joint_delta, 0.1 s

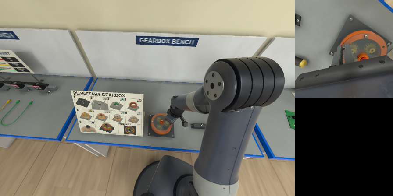R joints -35 38 108 0 34 -36, 360 210 75, 1 0 -100, -95 32 0, 8. Torso joints 534. Base. Camera 5 191 751, 53 30 -80, 49 -87 0

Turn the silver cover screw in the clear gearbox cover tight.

R502498502505494638492 B500500500
